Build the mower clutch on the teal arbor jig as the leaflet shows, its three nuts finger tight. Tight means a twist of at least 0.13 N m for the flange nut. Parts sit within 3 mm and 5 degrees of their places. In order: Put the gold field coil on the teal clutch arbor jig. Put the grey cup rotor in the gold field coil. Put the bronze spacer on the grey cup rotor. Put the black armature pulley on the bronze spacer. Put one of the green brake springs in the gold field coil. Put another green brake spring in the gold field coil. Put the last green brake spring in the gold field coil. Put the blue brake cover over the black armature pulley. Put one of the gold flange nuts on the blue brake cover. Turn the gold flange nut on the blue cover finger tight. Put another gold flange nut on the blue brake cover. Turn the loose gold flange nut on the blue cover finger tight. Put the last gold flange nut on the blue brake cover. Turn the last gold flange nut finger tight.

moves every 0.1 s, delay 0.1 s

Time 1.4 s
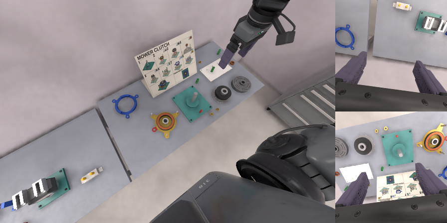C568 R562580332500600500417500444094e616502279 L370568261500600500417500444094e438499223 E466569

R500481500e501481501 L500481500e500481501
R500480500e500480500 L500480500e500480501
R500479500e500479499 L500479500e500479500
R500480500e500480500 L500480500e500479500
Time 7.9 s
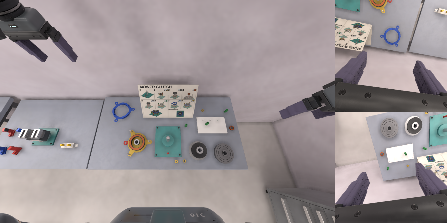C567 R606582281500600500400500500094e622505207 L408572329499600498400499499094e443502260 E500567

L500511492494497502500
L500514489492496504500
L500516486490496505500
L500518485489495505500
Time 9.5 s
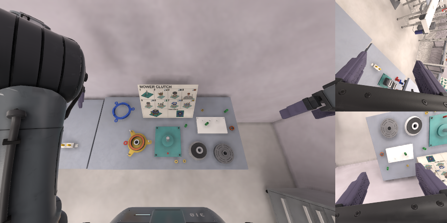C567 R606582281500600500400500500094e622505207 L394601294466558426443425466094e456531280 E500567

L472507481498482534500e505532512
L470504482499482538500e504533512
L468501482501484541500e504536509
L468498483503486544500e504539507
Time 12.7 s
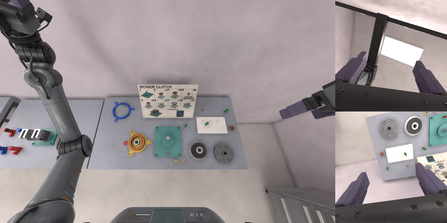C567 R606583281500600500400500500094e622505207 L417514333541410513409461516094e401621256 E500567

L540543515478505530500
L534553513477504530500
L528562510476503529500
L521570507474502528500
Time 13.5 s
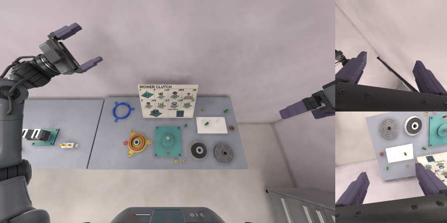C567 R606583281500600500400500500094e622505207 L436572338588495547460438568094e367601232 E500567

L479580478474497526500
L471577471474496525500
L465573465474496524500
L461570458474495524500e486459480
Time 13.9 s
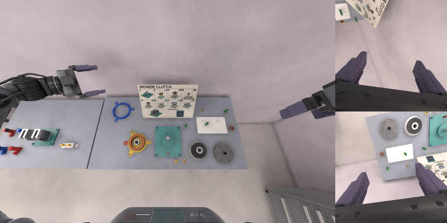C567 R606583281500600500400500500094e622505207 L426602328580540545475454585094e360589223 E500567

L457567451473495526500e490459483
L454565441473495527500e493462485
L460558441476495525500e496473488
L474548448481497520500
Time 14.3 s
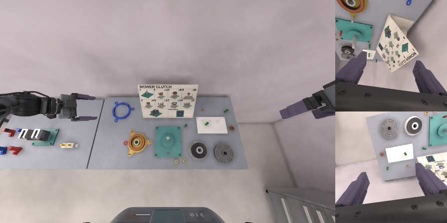C567 R606583281500600500400500500094e622505207 L405635302549584523480486597094e355568213 E500567

L487537461488499516500
L496531469492501513500
L502526474494502510500
L505523478495502508500
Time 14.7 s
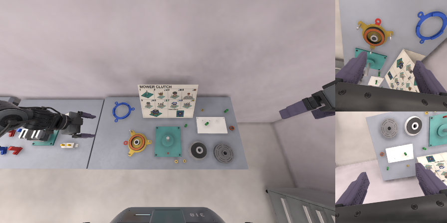C567 R606583281500600500400500500094e622505207 L402649287531595510482496598094e355568213 E500567

L506521480496503508500e500508504
L506518481497503507500e500505504
Re500501500 L506515483498503507500e501503504
L505514483498503507500e500504504
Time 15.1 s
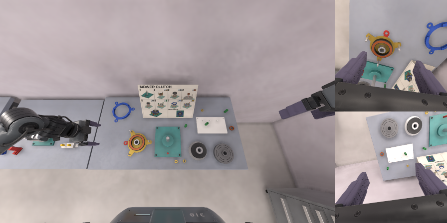C567 R606583281500600500400500500094e622505207 L404658278520598504486499599094e355571214 E500567

L504511485498503506500e500504504
L503511484498504505500e501504504
L503510486499504505500e500502504
L503509487499503505500
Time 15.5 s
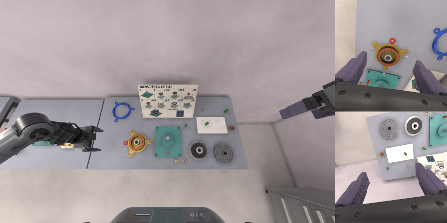C567 R606582281500600500400500500094e622505207 L405662271512599501492500600094e355572215 E500567

L503506489499503504500
L502506489499503504500
L502505491500502504500
L502504492500502503500
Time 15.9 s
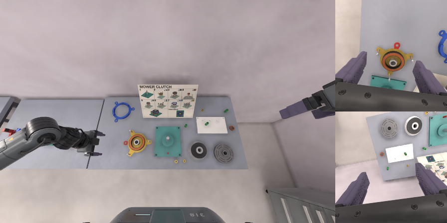C567 R606583281500600500400500500094e622505207 L406665267506600500495500600094e355573216 E500567

L501504493500502503500e499498503
L501503494500502503500
L501501496500502502500
L501502495
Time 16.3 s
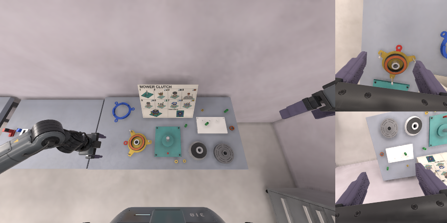C567 R606583281500600500400500500094e622505207 L407666264501600500499500600094e356573218 E500567

L500502496500501501500
L500501497
hold
hold
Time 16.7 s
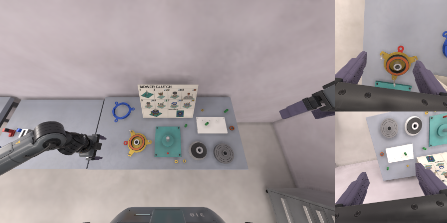C567 R606583281500600500400500500094e622505207 L407667263500600500500500600094e356573217 E500567

hold
R501501500
R504503499500499500500
R509506497501498500500
R515511496502498500500
R519516494502496501500
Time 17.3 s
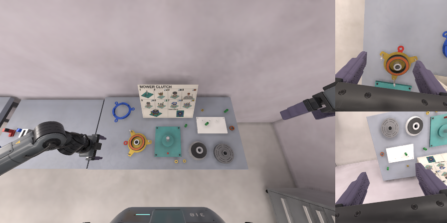C567 R609585280500600501400500498094e624507205 L407667263500600500500500600094e356573217 E500567

R522521492501494501500
R523527490501493500500
R523533488502492500500
R521538487502489500500e521531487
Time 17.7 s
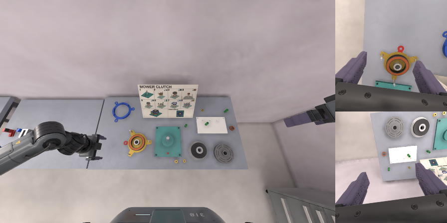C567 R618595276498600503401499489094e631516199 L407667263500600500500500600094e356573217 E500567

R517543486501487500500e521535490
R511549486500485501500e520537493
R504552487500482501500e518538496
R497553488500480500500e517541500
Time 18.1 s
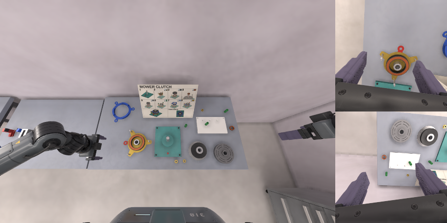C567 R625615270496600504405497468094e640532196 L407667263500600500500500600094e356573217 E500567

R490553489499478500500e515542505
R483552491499476500500e513542508
R478550493500474500500e510541511
R474545494500473500500e507538515
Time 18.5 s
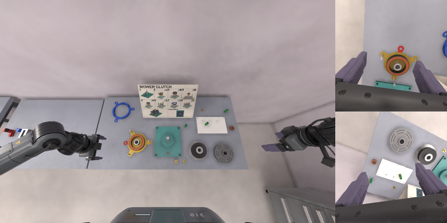C567 R621636266494600502419496441094e645546198 L407667263500600500500500600094e356573217 E500567

R472540495500472499500e505534518
R472535496500472499500e503531520
R473531497501473499500e502526520
R475526497501475498500
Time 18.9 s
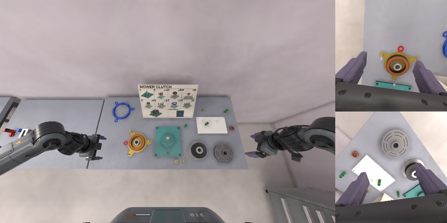C567 R607656264495600499456497410094e647564208 L407667263500600500500500600094e356573218 E500567

R477520498501477498500 L500500500
R480516498501480498500
R484512498501483498500e498512515
R488509499501487498500e499506513
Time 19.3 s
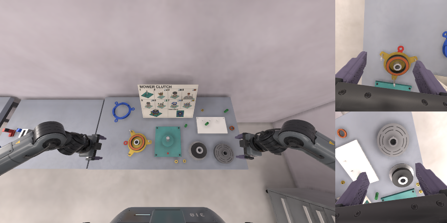C567 R598665263498600499488499401094e646572215 L407667263500600500500500600094e356573218 E500567

R493506501501491499500
R496503500500495500500
hold
R500500500
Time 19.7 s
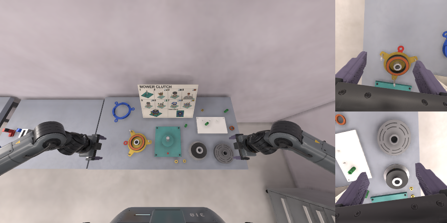C567 R595667263500600500500500400094e646573218 L407667263500600500500500600094e356573218 E500567

hold
hold
B501501500
B509501500
B525501500
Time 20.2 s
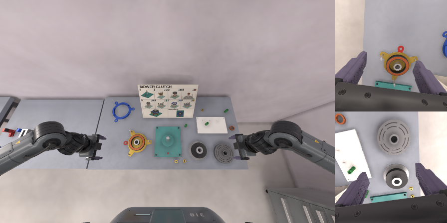C567 R595667262500600500500500400094e646573218 L407667262500600500500500600094e356573218 E500567

B540501499
B548501499
B548501499
B540501500
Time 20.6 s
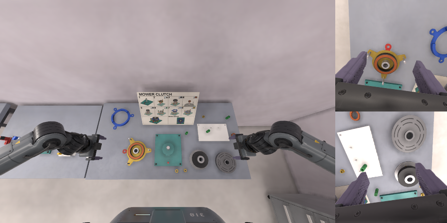C567 R595667263500600500500500400094e646573217 L407667263500600500500500600094e356573217 E500567

B525500500
hold
hold
hold
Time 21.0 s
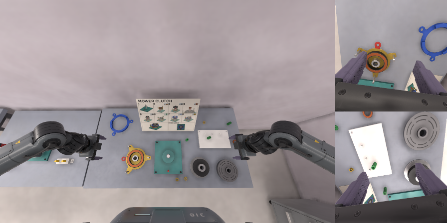C567 R595667263500600500500500400094e646573218 L407667263501600500500500600094e356573218 E500567

hold
hold
hold
L510509497500508500460
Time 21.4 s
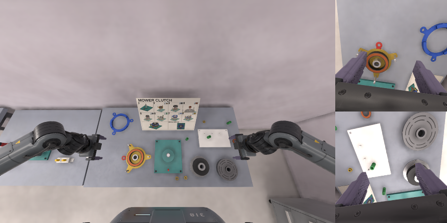C567 R595667263500600500500500400094e646573217 L407667263500600500500500600094e356573218 E500567

L520519494500517500460
L528526491500526500460
L530530490500532500500
L532531489500535500500
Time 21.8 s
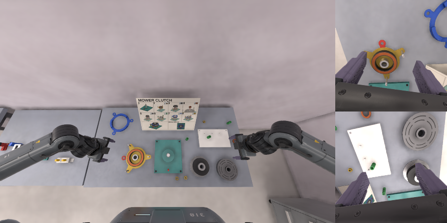C567 R595667263500600500500500400094e646573217 L416676260500600500530500595087e357579223 E500567

L533531489501536500467
L533531489501536500500
L532531489500535500500
L532531490500535500500e521529521
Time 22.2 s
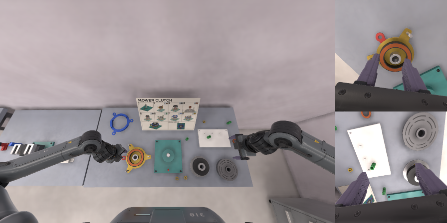C567 R595667263500600500500500400094e646573217 L431690255500600500575500566047e364593232 E500567

L530530490500533500500
L524526492501523500500
L515521494500512500500
L506512498500505500500
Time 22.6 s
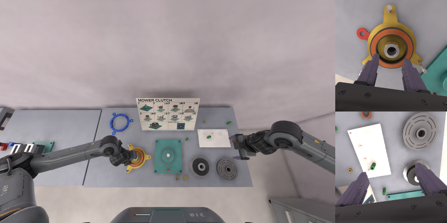C567 R595667263500600500500500400094e646573217 L442702251500600500595500530047e373605240 E500567

L502503500
hold
hold
L498513501
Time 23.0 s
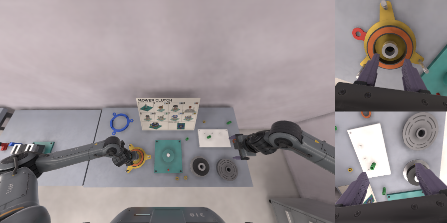C567 R595667263500600500500500400094e646573217 L443704251500600500596500528047e374607240 E500567

L497526501500499500500
L497529500500498499500
L499525500
L499519500
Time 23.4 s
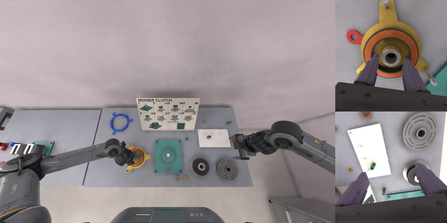C567 R595667263500600500500500400094e646573217 L442715251500600500596500529047e376610238 E500567

L500514500
L500507500
hold
hold
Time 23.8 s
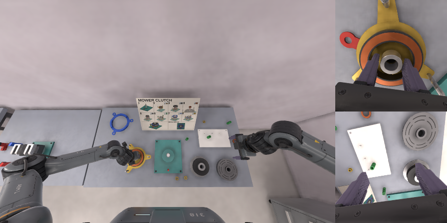C567 R595667263500600500500500400094e646573217 L442719251501600500596499529047e376612238 E500567

L500500500500500500460
L500500500500500500460
L500500500500500500460
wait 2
L499500500500500500490
L499500500500500500490
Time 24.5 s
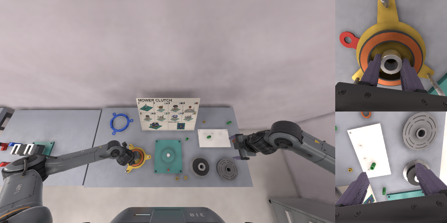C567 R595667263500600500500500400094e646573217 L442719251501600500596499529040e376612238 E500567

L499500500500500500490
hold
L500498500
L500497500
L500495500
L500493500
L500490501
L500488502
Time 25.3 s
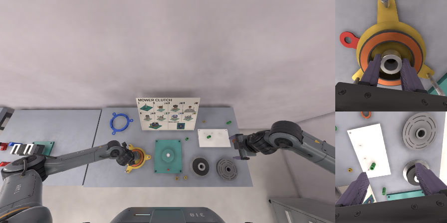C567 R595666263500600500500500400094e646573217 L442718250501600500596500529040e376611238 E500567

L500487502
L500482501
hold
L500492502
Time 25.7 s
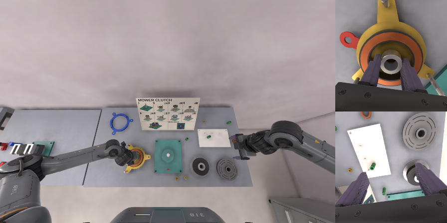C567 R595667263500600500500500400094e646573217 L442714251501600500596499529040e375610238 E500567

hold
hold
L507487501500496501500
L516478502500491501500
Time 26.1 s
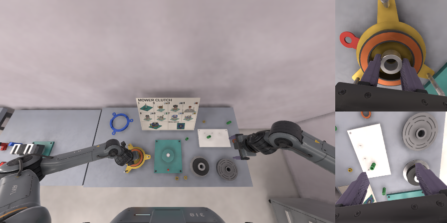C567 R595667263500600500500500400094e646573217 L443714251500600500595500530040e375610238 E500567

L527470503501485499500
L531465502500478499500e520507522
L534462503500475500500e527501536
L535462504501474500500e533492547
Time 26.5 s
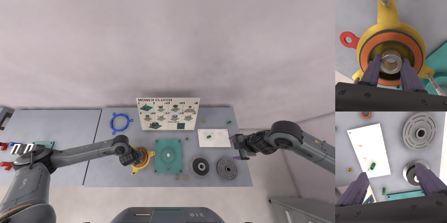C567 R595667263500600500500500400094e646573217 L456700251500600500580500560040e384613249 E500567

L535462504500474500500e537484552
L533462502499475500500e541478551
L532462502500476500500e543470549
L532465502500476500500e544465545
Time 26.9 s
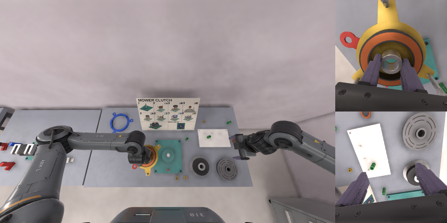C567 R595667263500600500500500400094e646573217 L471685252500600500551500586040e402604270 E500567

L530474502500476500500e544468536
L530484502500477500500e544473527
L532491502500476500500e543476522
L534493503500475500500e544477518
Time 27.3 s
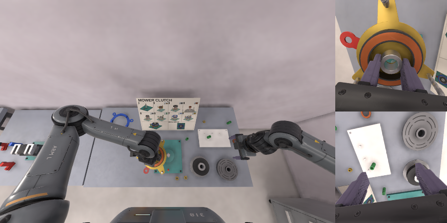C567 R595667263500600500500500400094e646573217 L485679253500600500515500599040e421593282 E500567

L534494503500474500500e544480513
L533494502500475500500e542479510
L528495502500481499500e536480506
L522496502500488499500e528482504
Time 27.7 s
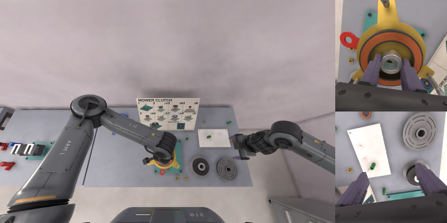C567 R595667263500600500500500400094e646573217 L499679253500600500479500598040e439586287 E500567

L512500502500494500500e517492501
L504503501e507500499
L500501500e501502499
Le500499500
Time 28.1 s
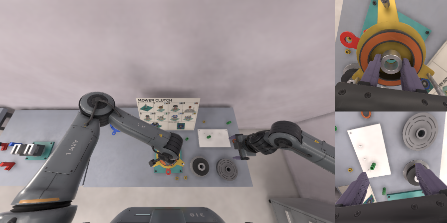C567 R595667263500600500500500400094e646573217 L502682253500600500474500596040e443585287 E500567

hold
hold
L501499502
L501502503
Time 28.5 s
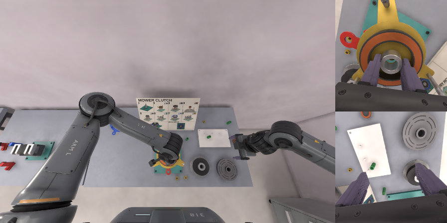C567 R595667263500600500500500400094e646573217 L502682254500600500474500596040e443585287 E500567

L501503502
L500502501
hold
hold
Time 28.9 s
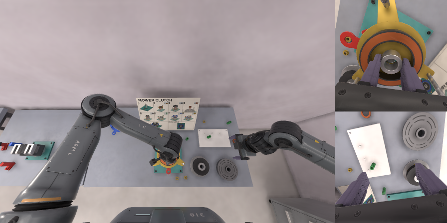C567 R595667263500600500500500400094e646573217 L502685254500600500474500596040e443587286 E500567

hold
L501501501e502501499
L501507501e502505498
L501514501e502509497
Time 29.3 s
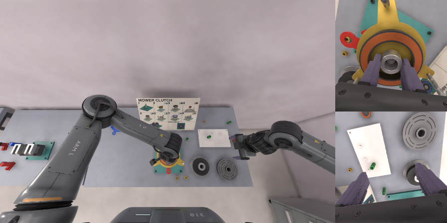C567 R595667263500600500500500400094e646573217 L502688254500600500474500596040e443589286 E500567

L501518501e501510497
L501519501e502511496
L501516501e502510496
L501512501e502508497
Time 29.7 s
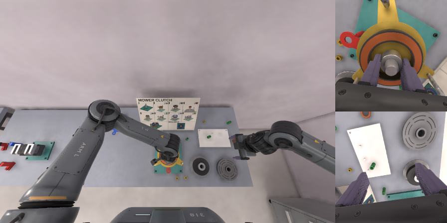C567 R595667263500600500500500400094e646573217 L502698254500600500474500597040e444595284 E500567

L501509501e501505498
L501507501e501504498
L501506501e501504498
L501506501e501505498
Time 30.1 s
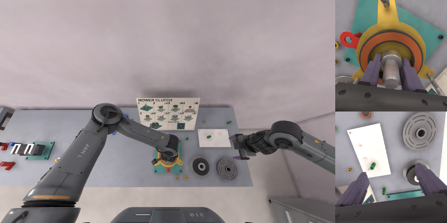C567 R595667263500600500500500400094e646573217 L502704254500600500474500596040e444598283 E500567

L501506501e501504498
L501505501e502503498
L501504501e501503498
L501501501e501502499
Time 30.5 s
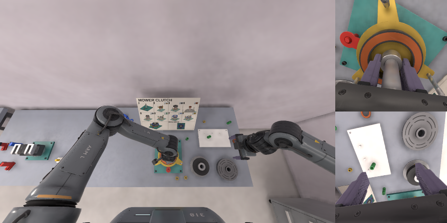C567 R595667263500600500500500400094e646573217 L502709254500600500474500596040e445601281 E500567

Le501499500
hold
hold
R504512490500500500460
R508525479
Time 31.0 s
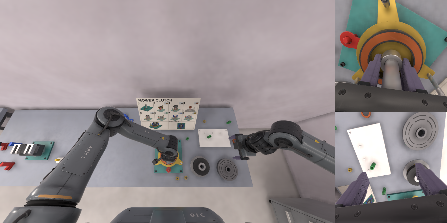C567 R595667262499600500500500400094e646573216 L502709254500600500474500596040e445601281 E500567

R510534471
R510537468
R511539466
R512539466
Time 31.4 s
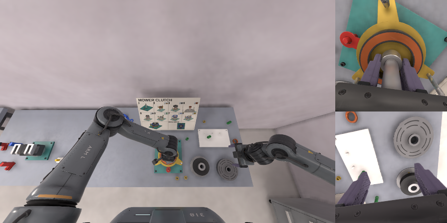C567 R599683249500600500500500400076e647571210 L502709254500600500474500596040e445601281 E500567

R512539466
R511537468
R509533475
R506526483
